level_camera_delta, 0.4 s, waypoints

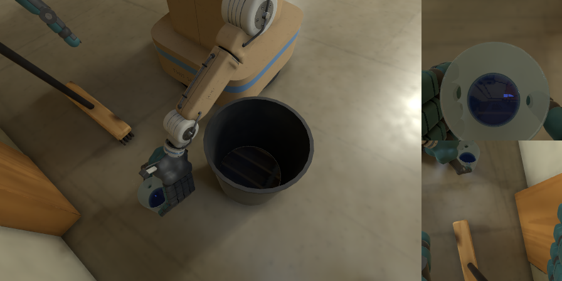R -433 337 427, 7 91 -40, -77 -20 -60, 156, tips 0 -96 181, 43 93 184, 14 93 184, -14 93 184, -43 93 184. L -214 750 211, -37 81 -46, -78 -1 62, 85, tips 0 60 180, 43 -51 183, 14 -51 183, -14 -51 183, -43 -51 183. Camera 833, -6 88 47, 100 7 0

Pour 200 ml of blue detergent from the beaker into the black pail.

R500501500500500500500i500500500m500500500r500500500l500500500 L501501500500500499506t500504500i500496500m500496500r500496500l500496500
